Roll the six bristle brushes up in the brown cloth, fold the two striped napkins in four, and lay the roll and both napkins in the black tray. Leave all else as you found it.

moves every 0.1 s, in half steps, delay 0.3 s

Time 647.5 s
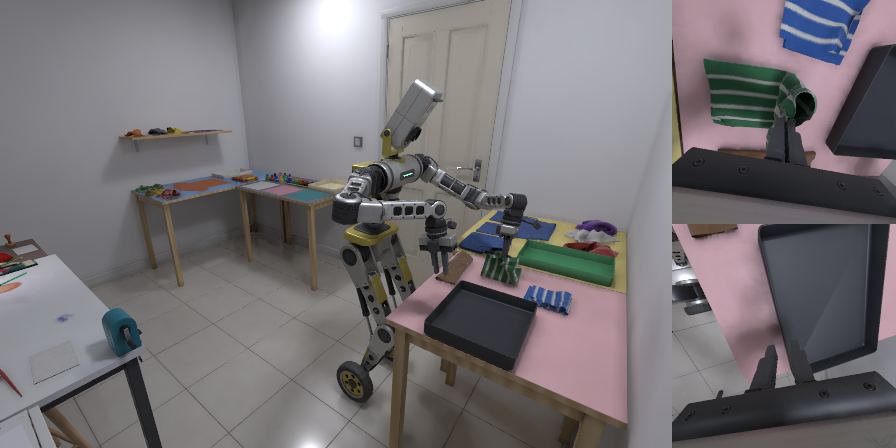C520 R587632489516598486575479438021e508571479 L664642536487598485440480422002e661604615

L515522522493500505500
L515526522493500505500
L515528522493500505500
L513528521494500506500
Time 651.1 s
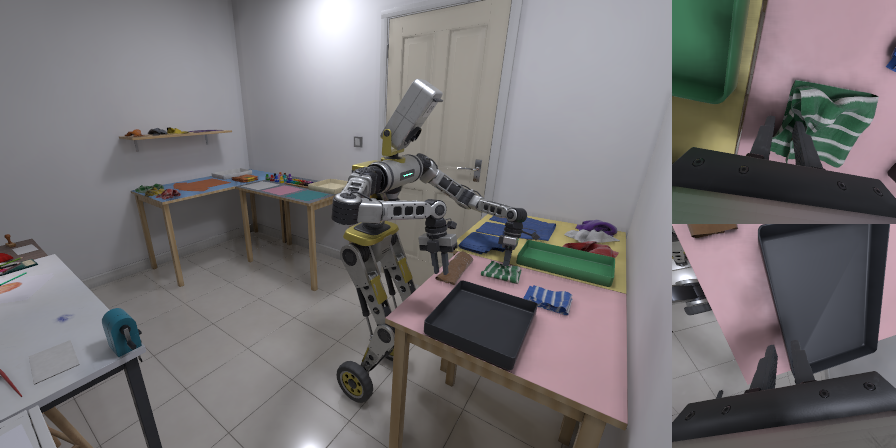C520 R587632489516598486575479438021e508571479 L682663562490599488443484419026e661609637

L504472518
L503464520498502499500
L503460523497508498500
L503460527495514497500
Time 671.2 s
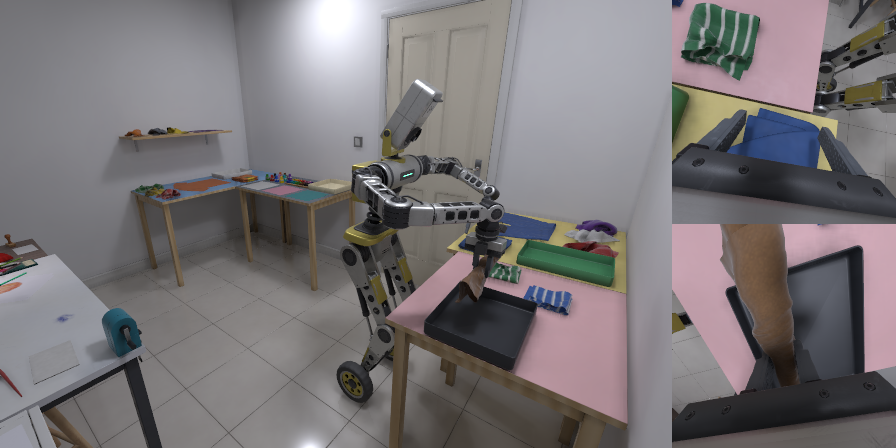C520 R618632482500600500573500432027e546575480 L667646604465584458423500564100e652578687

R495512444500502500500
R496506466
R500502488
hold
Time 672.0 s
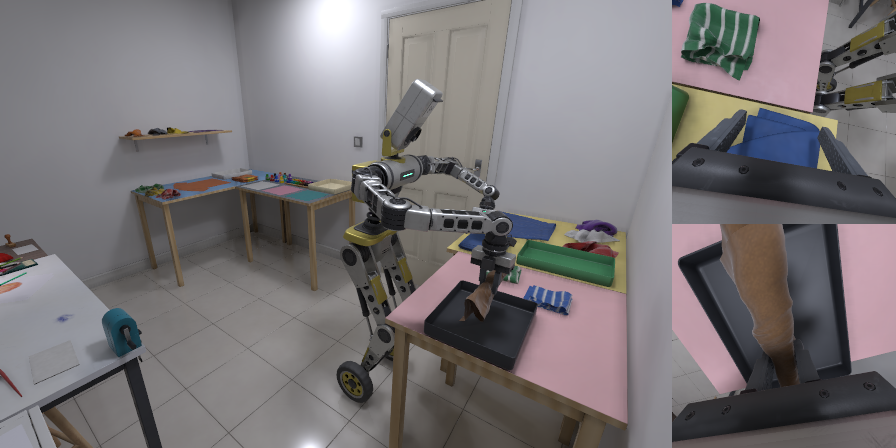C520 R616635467500600500572500430027e545576480 L667646604465584458423500564100e652578687

hold
hold
hold
hold
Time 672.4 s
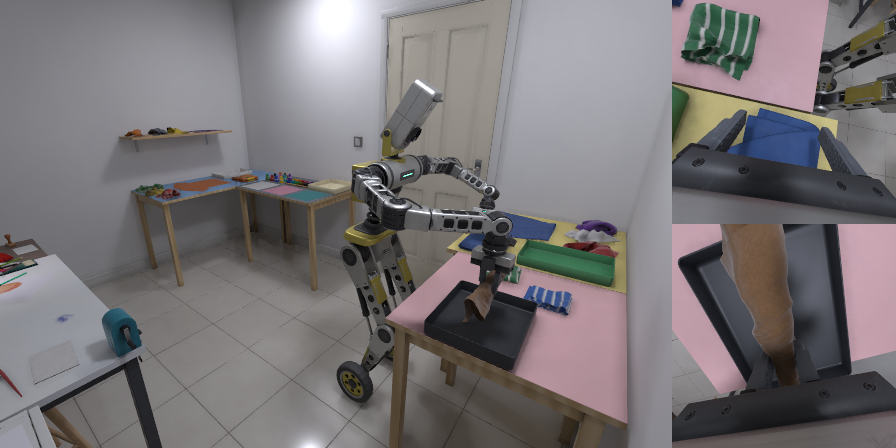C520 R616635467500600500572500430027e545576480 L667646604465584458423500564100e652578687

hold
hold
hold
hold
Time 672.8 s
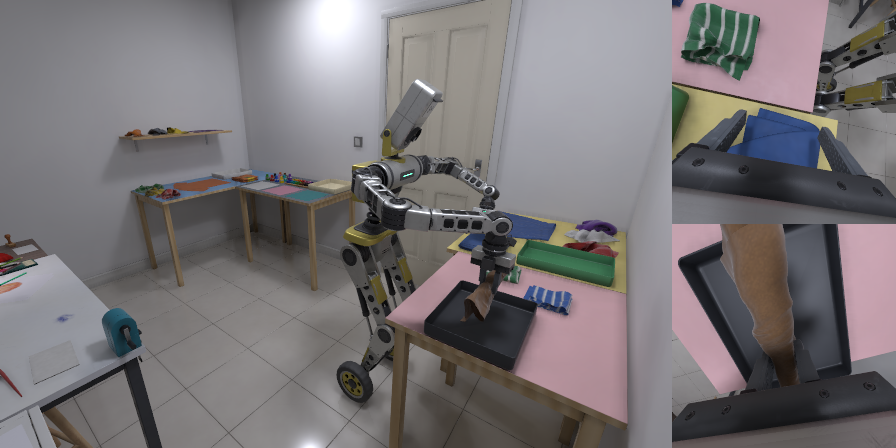C520 R616635467500600500572500430027e545576480 L667646604465584458423500564100e652578687

hold
hold
hold
R505512498
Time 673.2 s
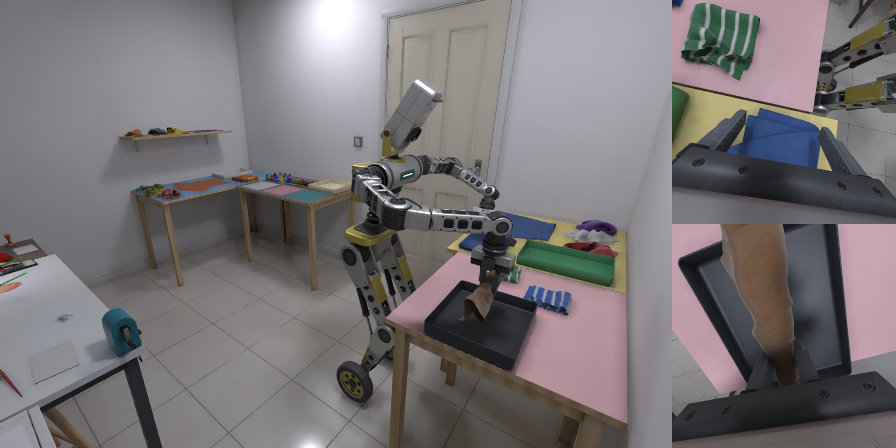C520 R616635467500600500572500430027e545576480 L667646604465584458423500564100e652578687

R510526499
R509532500
R506530501
R504528500
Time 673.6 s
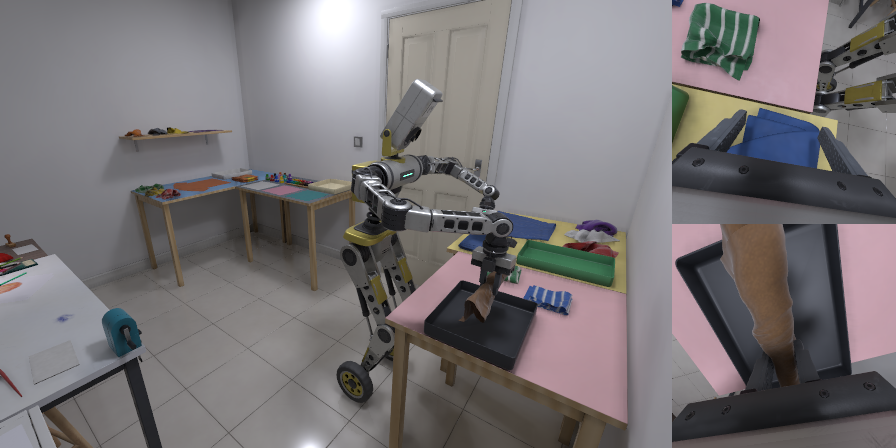C520 R617638467500600500572500430027e546577480 L667646604465584458423500564100e652578687

R502528501
R497526505
R491524508
R483522514
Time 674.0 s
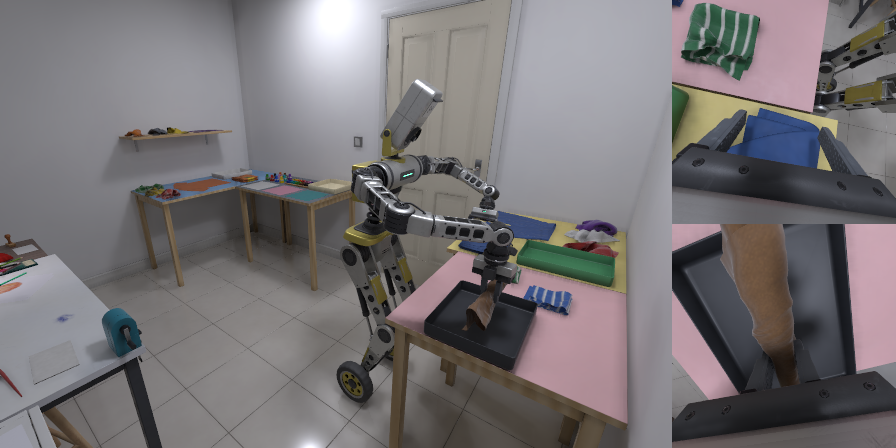C520 R618645467500600500572500430027e548580481 L667646604465584458423500564100e652578687

R479522518e478500494
R476520519
R475518520
R475520520
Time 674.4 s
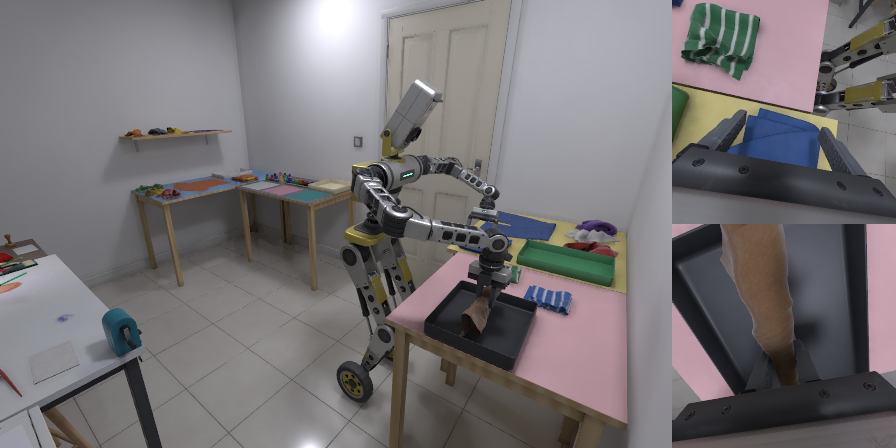C520 R615650470500600499572499430027e545582480 L667646604465584458423500564100e652578687

R478520519
R479520518
R479518518
R479516518
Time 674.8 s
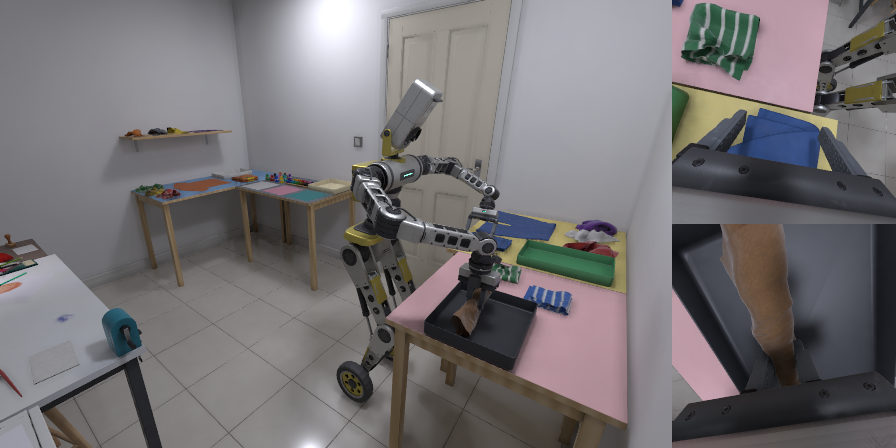C520 R610655474500600500572499430027e539583480 L667646604465584458423500564100e652578687

R482514515
R486512513
R487510511
R488508509
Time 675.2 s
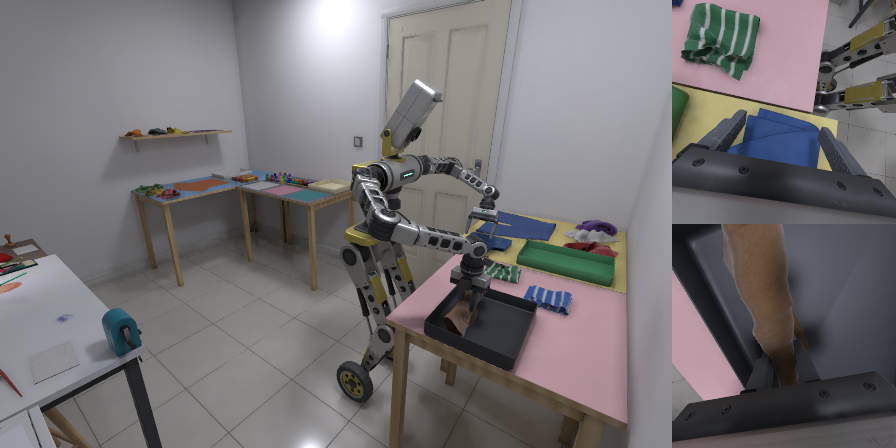C520 R605658478500600499572499430027e535584479 L667646604465584458423500564100e652578687

R488508509
R491508508
R494506506
R495504504
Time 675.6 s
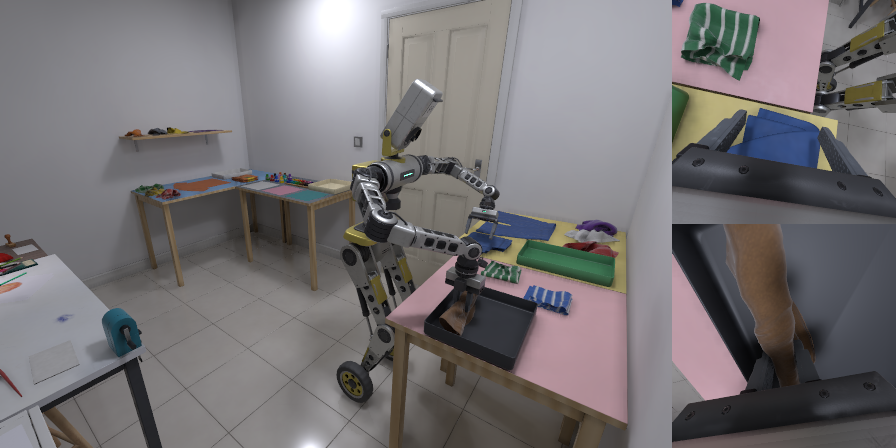C520 R603660480500600499572499430027e533585479 L667646604465584458423500564100e652578687

hold
hold
hold
R501502498508500511500
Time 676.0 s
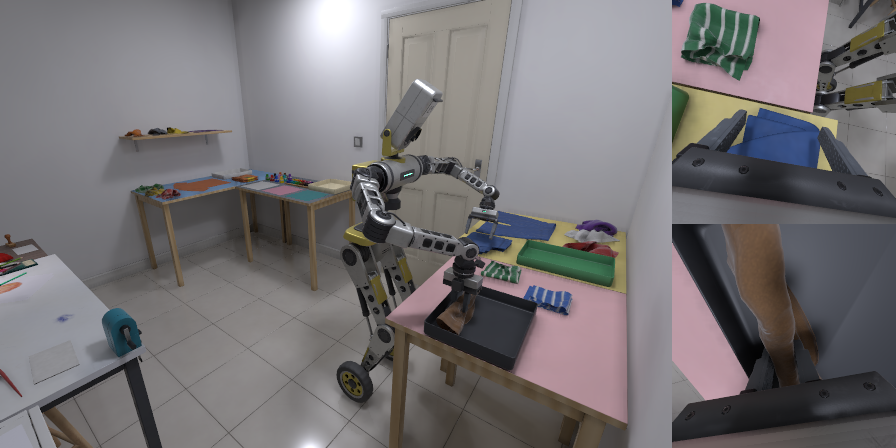C520 R602661481501600499572499430027e532585479 L667646604465584458423500564100e652578687

R502502497516500520500
R501504498519500522500
R501504498518500521500
R498506499518500521500
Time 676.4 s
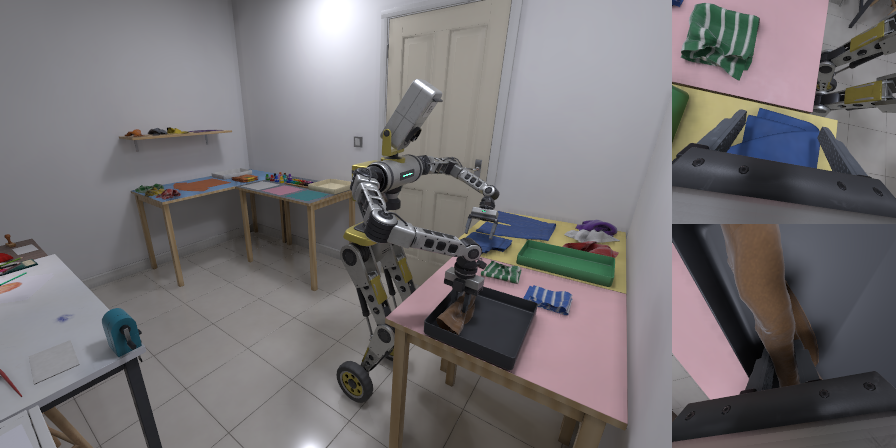C520 R602661480493600505572508431027e537586480 L667646604465584458423500564100e652578687

R495506502518500521500
R494508503513500514500
hold
hold
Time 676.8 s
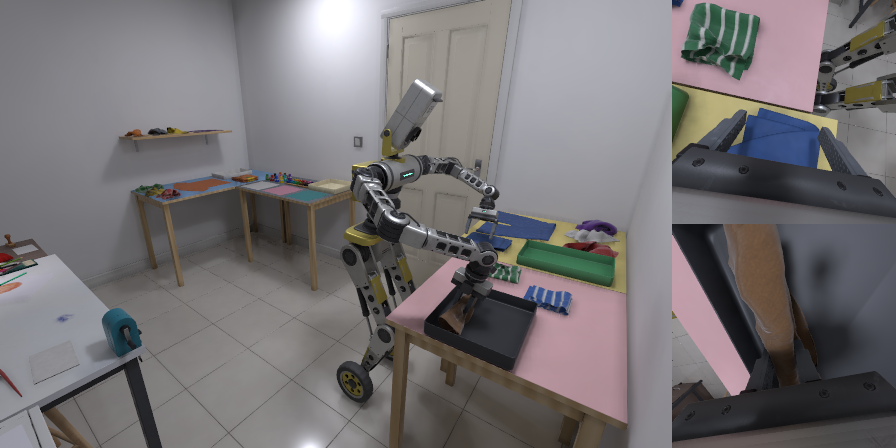C520 R602660480479596517569527433027e546587482 L667646605465584458423500564100e652578687

R495510504501500503510
R496510503501500503507
R495510502
hold
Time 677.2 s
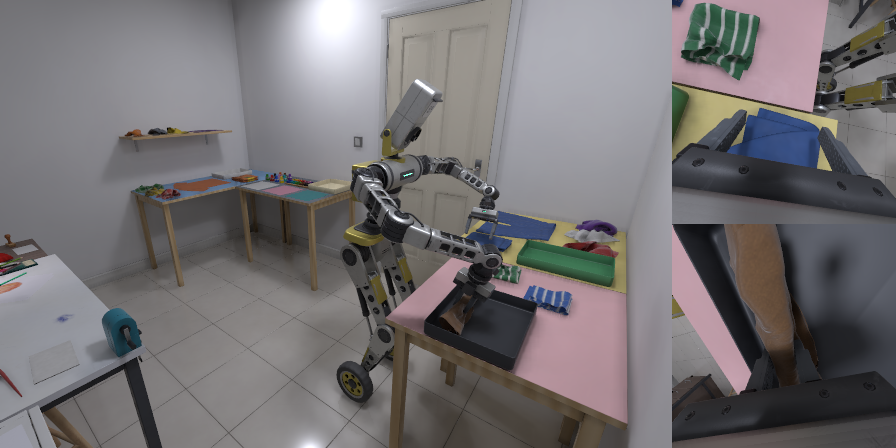C520 R602660480477596518568529433035e547587482 L667646604465584458423500564100e652578687

R495510502502500501512
hold
R496512500
hold
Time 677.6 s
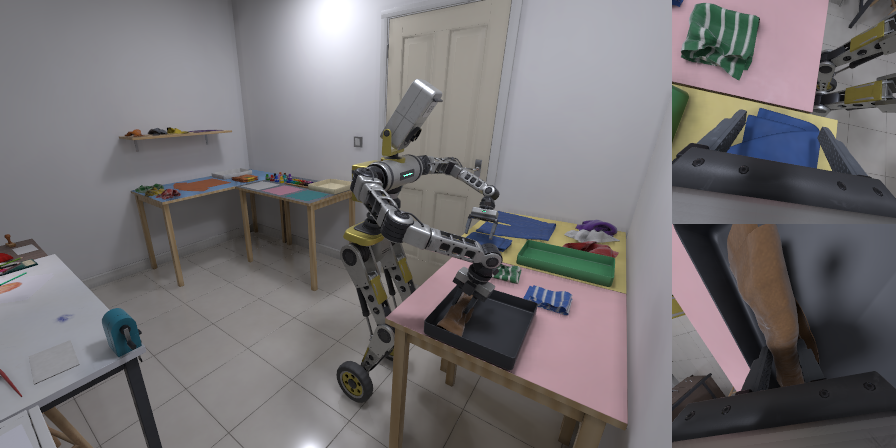C520 R602660480477596519568529433045e547587482 L667646605465584458423500564100e652578687

hold
R496506500
R498500499503500504503
R500490496
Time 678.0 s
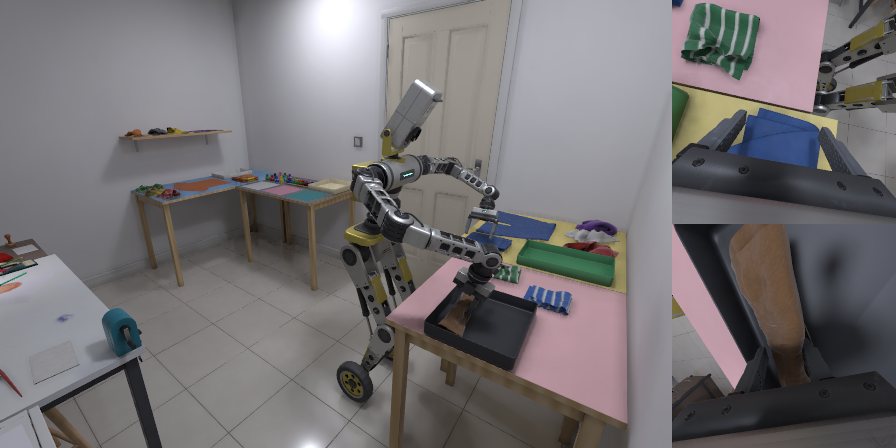C520 R602660480477596518568529433046e547587482 L667646605465584458423500564100e652578687

R505480496
R507470495
R510466494499498497500
R510464494496490491500
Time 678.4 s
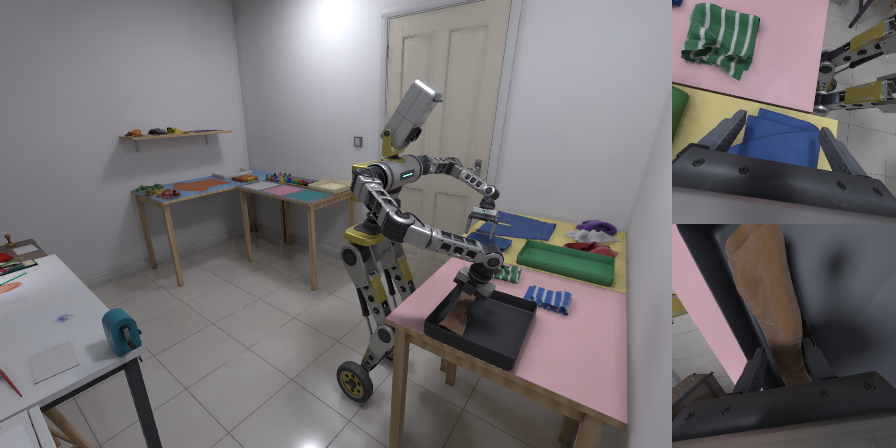C520 R602658480476595519568531433049e548586482 L667646604465584458423500564100e652578687

R512460495493482487500
R514452496493480484500
R517446498493480484500
R520440497491478483500
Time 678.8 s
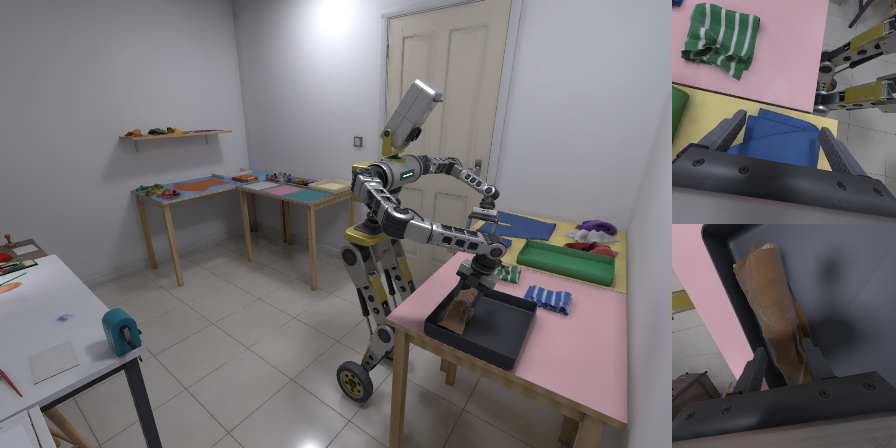C520 R605650479480597515574525438049e546582481 L667646604465584458423500564100e652578687

R519440499493480484500
R512462500496488491500
R504488500
hold
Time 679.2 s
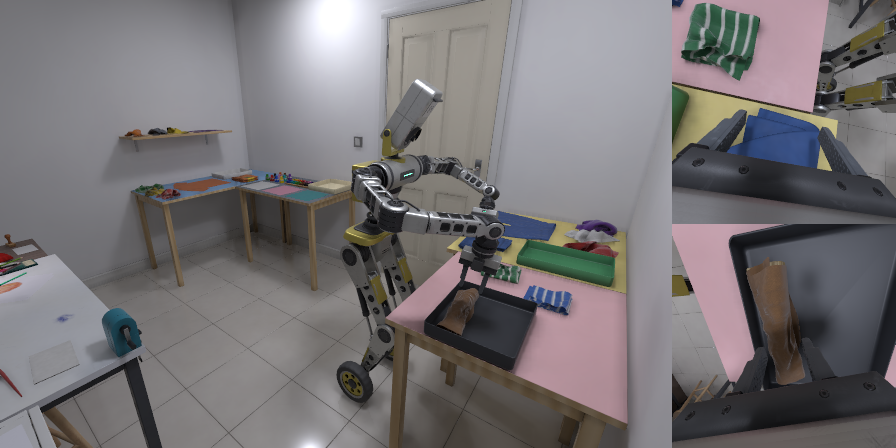C520 R609637478491599507586512449049e542576479 L667646604465584458423500564100e652578687

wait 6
B501500501
B502500503
R500502500 B503500505
B505500506
